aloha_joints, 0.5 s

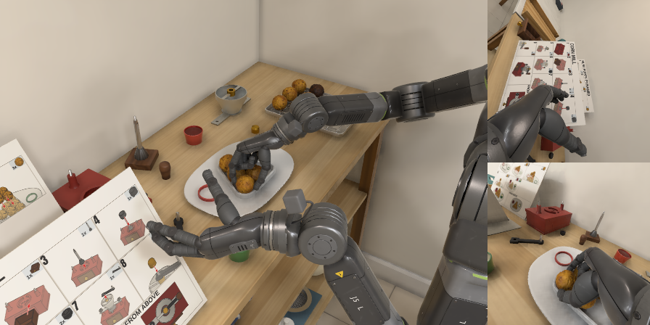R joints 52 20 -62 91 38 -51 50, 531 57 39, 0 44 -90, 94 31 15, 25, tips 16 18 125, 15 72 125, 7 45 62, -10 43 56, -22 42 51. L joints 1 13 23 143 2 -63 124, 433 387 270, 97 -20 14, -24 -90 37, 96, tips 15 12 123, 21 -106 124, 4 -106 125, -13 -107 122, -28 -104 102. Torso joints 290. Base. Camera 45 801 772, 44 -66 -61, -84 -54 -1
[0.014, 0.226, 0.397, 2.503, 0.039, -1.099, 2.167, 1.00, 0.015, 0.012, 0.123, 0.021, -0.106, 0.124, 0.004, -0.106, 0.125, -0.013, -0.107, 0.122, -0.028, -0.104, 0.102, 0.902, 0.351, -1.076, 1.593, 0.656, -0.889, 0.876, 0.26, 0.016, 0.018, 0.125, 0.015, 0.072, 0.125, 0.007, 0.045, 0.062, -0.010, 0.043, 0.056, -0.022, 0.042, 0.051, 0.290, 0.000, 0.000, 0.000]

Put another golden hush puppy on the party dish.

[0.015, 0.226, 0.397, 2.503, 0.039, -1.100, 2.167, 1.00, 0.015, 0.012, 0.123, 0.021, -0.106, 0.124, 0.004, -0.106, 0.125, -0.013, -0.107, 0.122, -0.028, -0.104, 0.102, 0.903, 0.349, -1.076, 1.592, 0.654, -0.890, 0.877, 0.33, 0.016, 0.013, 0.125, 0.015, 0.076, 0.125, 0.007, 0.045, 0.062, -0.010, 0.043, 0.056, -0.021, 0.042, 0.051, 0.290, 0.000, 0.000, 0.000]
